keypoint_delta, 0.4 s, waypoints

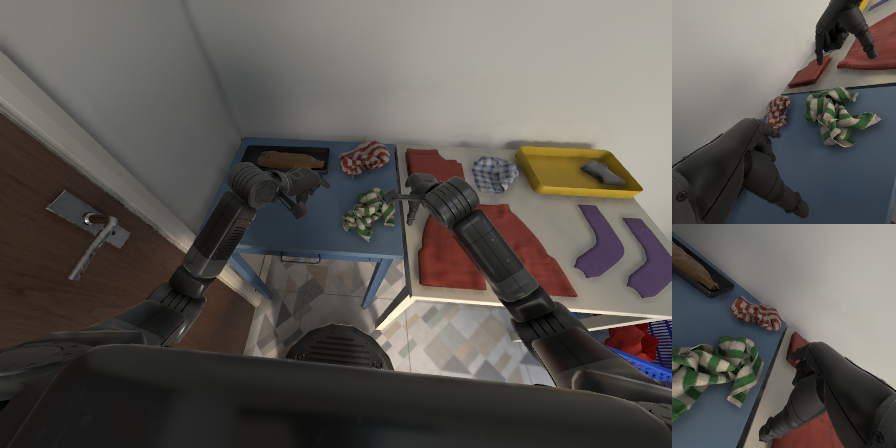R 203 496 393, 2 98 17, 8 -17 98, 72, tips 15 -12 123, 15 106 124, 6 44 75, -10 40 66, -22 39 60. L -63 496 404, 13 98 16, -62 21 -76, 71, tips 15 12 123, 15 -105 124, 6 -43 75, -10 -40 66, -21 -39 59. Base. Head 5 55. Camera 1373, 0 84 54, 100 0 0

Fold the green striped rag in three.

R485507493516495526483504475t500517502i500482502m500500501l500500500 L502502498503496516490507479t500486501i500514502m500500500r500500500l500500500 B499500500
